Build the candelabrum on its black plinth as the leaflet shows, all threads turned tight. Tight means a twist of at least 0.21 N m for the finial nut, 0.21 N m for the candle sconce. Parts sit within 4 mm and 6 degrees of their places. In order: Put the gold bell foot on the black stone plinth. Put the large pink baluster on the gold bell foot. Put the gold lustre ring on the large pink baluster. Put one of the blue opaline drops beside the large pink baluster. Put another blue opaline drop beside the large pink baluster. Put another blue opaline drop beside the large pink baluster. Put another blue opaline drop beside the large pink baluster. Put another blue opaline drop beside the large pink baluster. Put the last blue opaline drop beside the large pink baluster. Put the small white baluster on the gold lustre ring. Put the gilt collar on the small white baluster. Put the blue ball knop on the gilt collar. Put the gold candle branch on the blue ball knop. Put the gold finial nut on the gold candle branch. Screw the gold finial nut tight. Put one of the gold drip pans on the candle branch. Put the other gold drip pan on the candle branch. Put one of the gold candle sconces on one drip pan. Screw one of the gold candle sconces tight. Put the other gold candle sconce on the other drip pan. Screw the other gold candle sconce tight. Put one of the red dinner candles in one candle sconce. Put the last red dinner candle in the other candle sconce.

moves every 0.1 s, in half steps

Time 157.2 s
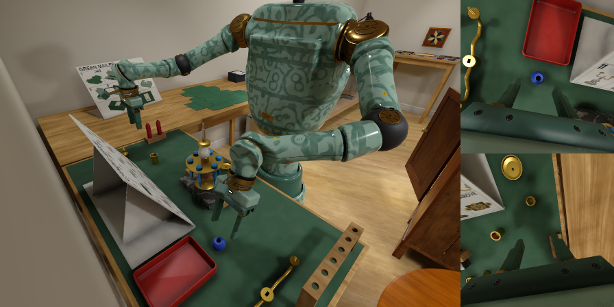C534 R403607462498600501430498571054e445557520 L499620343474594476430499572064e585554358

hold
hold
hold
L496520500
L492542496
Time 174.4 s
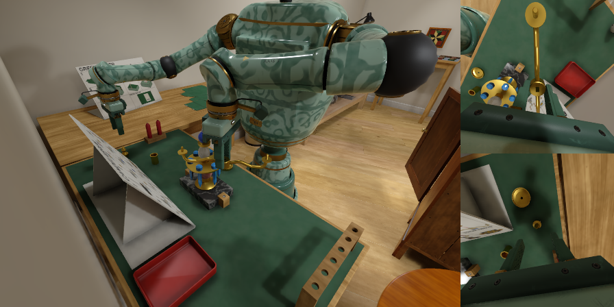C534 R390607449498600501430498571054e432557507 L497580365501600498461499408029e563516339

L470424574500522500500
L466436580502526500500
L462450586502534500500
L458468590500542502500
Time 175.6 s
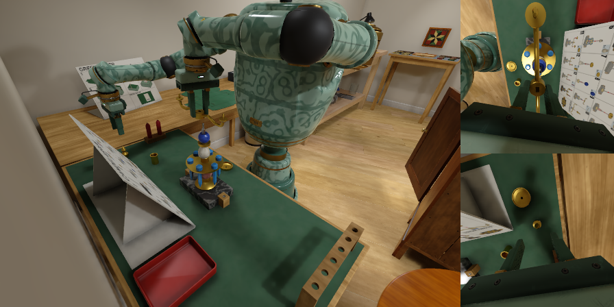C534 R390607449498600501430498571054e432557507 L479568405499600500413499450029e533510356

hold
hold
hold
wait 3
L511498485500502500500
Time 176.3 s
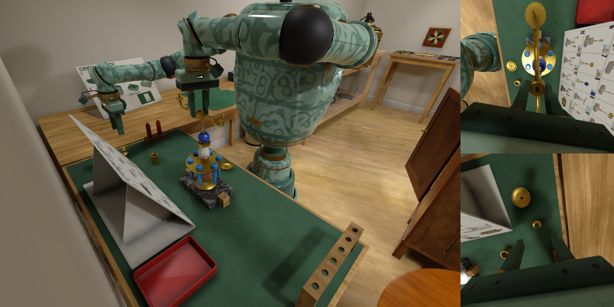C534 R390607449498600501430498571054e432557507 L478568405499600500413499450029e533510356

L519498471
L517502473
L511508483
L506514494500500500500
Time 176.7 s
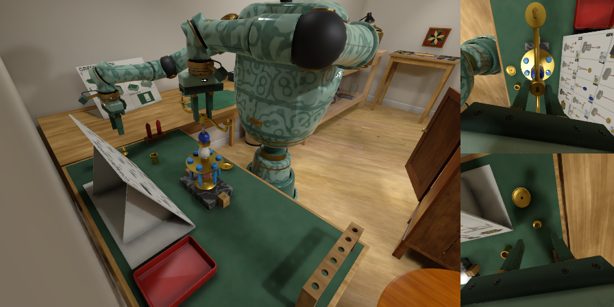C534 R390607449498600501430498571054e432557507 L481569400499600500413499451029e537512353

L502514498
L502508500
hold
hold
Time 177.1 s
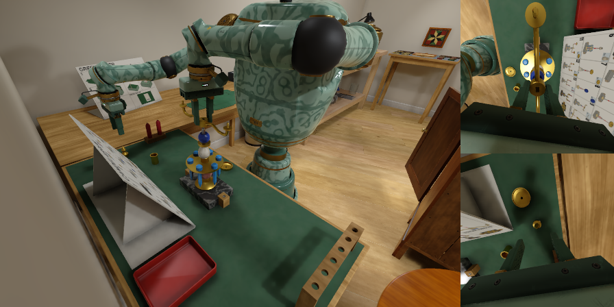C534 R390607449498600501430498571054e432557507 L482572399499600500413499451029e538513352

hold
L500512502
L500524502
L502520500
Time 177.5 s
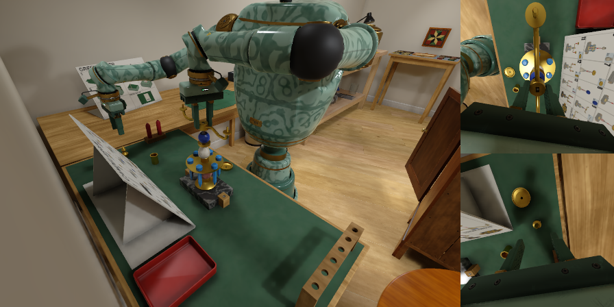C534 R390607449498600501430498571054e432557507 L482575399499600500413499451029e537515352

L502508500
hold
hold
L502506502
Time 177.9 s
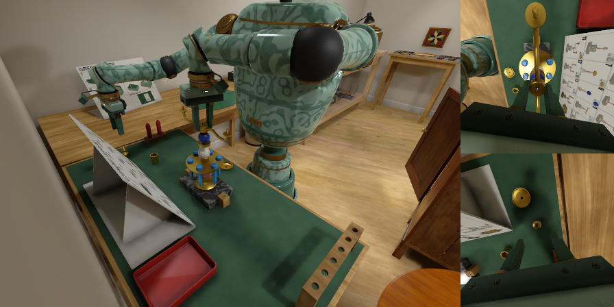C534 R390607449498600501430498571054e432557507 L482576399499600500413499451029e537516352

L502512502
L502510502
L502506502500500500521
hold
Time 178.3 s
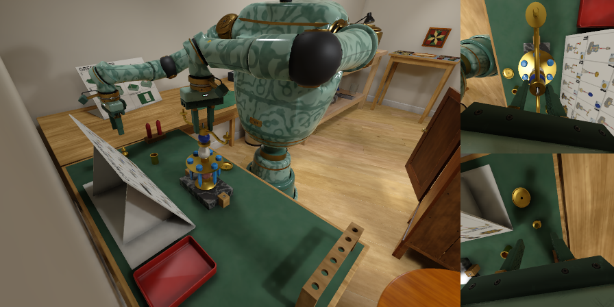C534 R390607449498600501430498571054e432557507 L482579399499600500413499451048e537518352

hold
L500500500
hold
hold
hold
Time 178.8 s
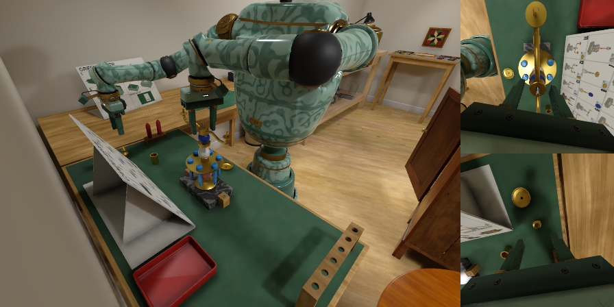C534 R390607449498600501430498571054e432557507 L482579399499600500413499451050e537518352

L502472500
R502498500498500498500 L502448498
L510446490500502500500
R500500502500500500500 L523458479500506500500
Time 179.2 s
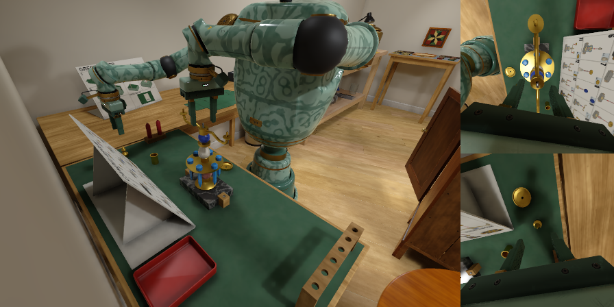C534 R390607449498600500430499571054e432557507 L482572399499600500413499451050e539512351

R500500500 L542472458502512502500
L559484437504516502500
L569492429504518500500e588518454
L573494428502520500500e596522457
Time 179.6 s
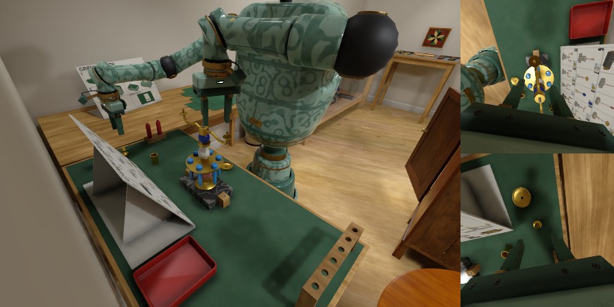C534 R390607449498600500430499571054e432557507 L494566386498600502408499461050e554513342

L573494428502522500500
L575498426502524498500
L575502426500528498500
R502502500 L575506426500530498500
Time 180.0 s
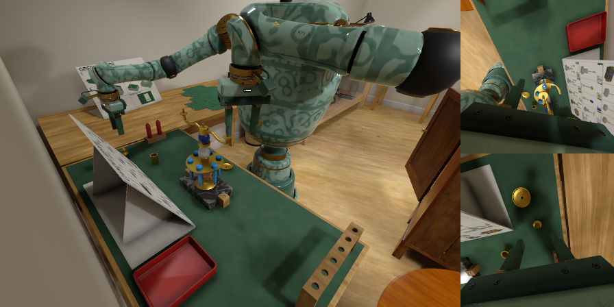C534 R390607449498600500430499571054e432557507 L510565370498600504402498479050e577517336

R502518500 L572508424498528498500
R502536500 L572510424498526498500
R502550500 L570512423496524498500
R502554500502500500500 L566512423496522500500
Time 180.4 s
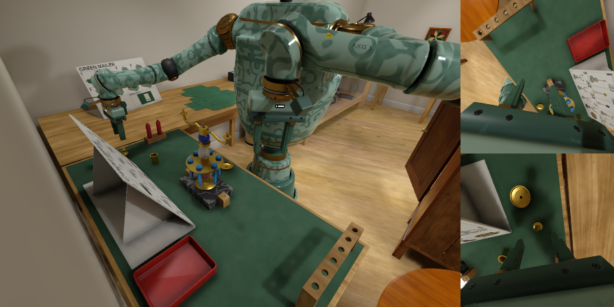C534 R390615448499600500430499571054e434560506 L526568353499600502400499500050e598520337

R502540502 L557510433496518500500
R502522502 L546510448496512498500
R500510502 L527506469496508498500
R500504500 L511502487
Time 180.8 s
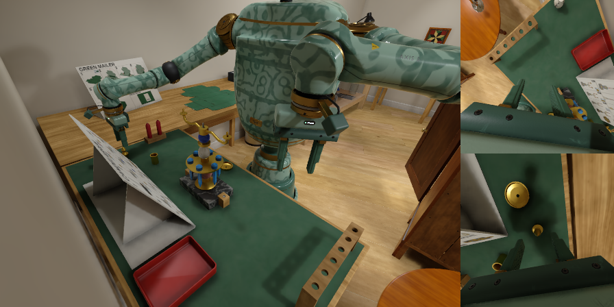C534 R390621449499600501430498571054e435562505 L536570341499600500401499510050e609522339

R500502500
hold
hold
R500522500498498498500
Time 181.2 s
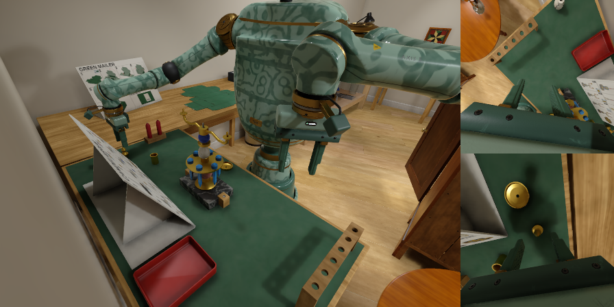C534 R390621449499600501430498571054e435562505 L536570340499600500401499510050e609522339

R500546500
R500556500
R498556500
R500540500
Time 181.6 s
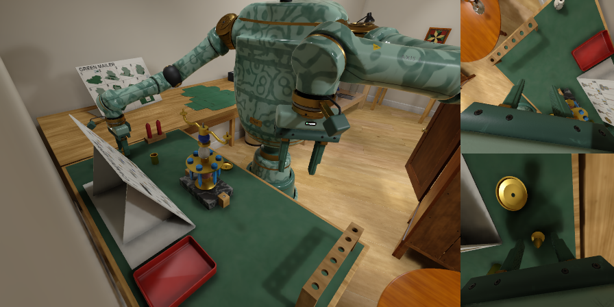C534 R390633449500600501429500570054e438565501 L536570340499600500401499510050e609522339

R500522500
R500512500
R500506500500500502460
R500502502500500502460
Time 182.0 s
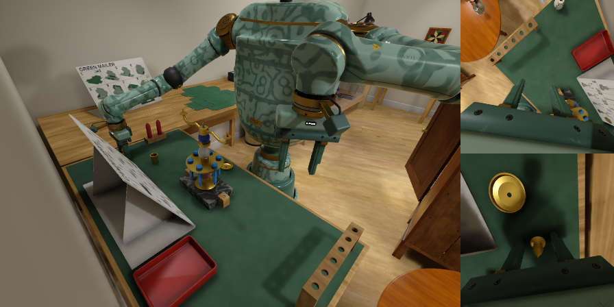C534 R390637448499600501429499570037e438567500 L536570340499600500401499510050e609522339

R502502502500500500463
hold
hold
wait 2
R502474500
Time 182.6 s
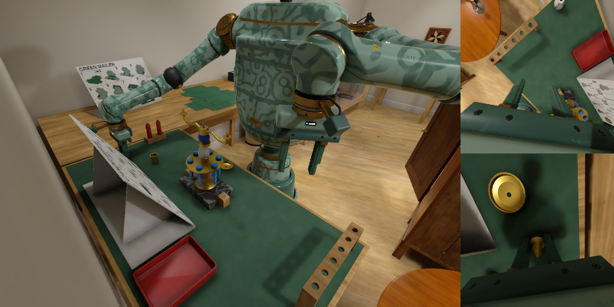C534 R390636449499600501429499570027e439567500 L536570340499600500401499510050e609522339

R506446498500496500500
R515434487500488502500
R531432474498478502500
R540430466498470500500
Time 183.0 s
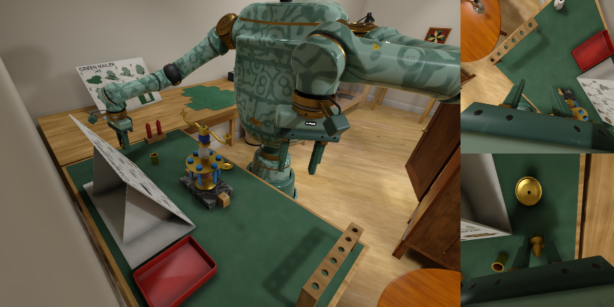C534 R395622445497600500421498561027e437564504 L536570340499600500401499510050e609522339

R544428462496468500500
R548428458496466500500
R550430458498464500500
R550432458498466500500
